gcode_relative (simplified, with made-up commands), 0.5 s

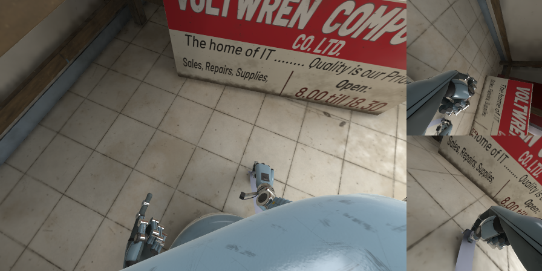R 329 -311 36, -7 4 -100, 83 -55 -8, 0, tips 19 82 126, 21 97 127, 7 72 71, -10 65 58, -22 63 51. L 294 99 446, 54 -80 27, -62 -16 77, 0, tips 34 -119 86, 32 -167 127, 6 -63 69, -9 -58 63, -21 -58 57. Head -20 69. Camera 281 -19 925, 34 -13 -93, -34 -94 0

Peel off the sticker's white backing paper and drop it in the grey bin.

T1 G91 G1 X9.1 Y-5.6 Z50.9 A3.3 B4.6 C0.4 S0.0
T2 G91 G1 X-0.2 Y0.0 Z0.0
